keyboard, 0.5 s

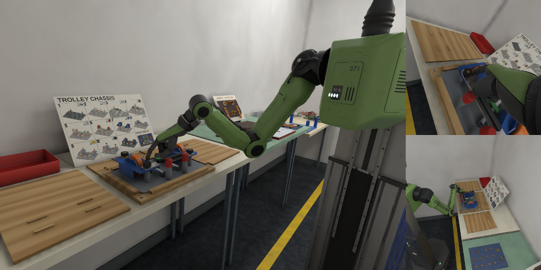R -109 294 722, -1 100 2, -100 -1 9, 0, tips 33 78 94, 35 111 120, 5 40 64, -10 37 59. Base. Camera 383, 2 26 97, 100 -6 0

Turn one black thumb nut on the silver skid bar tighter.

> r20 j1 index -5 4 0
